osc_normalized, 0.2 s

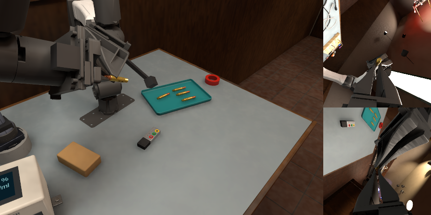R 288 114 306, 24 88 -41, -46 48 75, 7. L 287 142 294, 59 -79 15, 34 41 85, 9. Camera 584 -111 527, -46 64 -62, 79 62 5

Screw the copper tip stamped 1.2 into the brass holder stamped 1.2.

[0.002, 0.009, 0.006, 0.093, 0.598, -0.327, 0.93, 0.004, 0.004, 0.000, -0.002, 0.000, 0.012, 0.89]
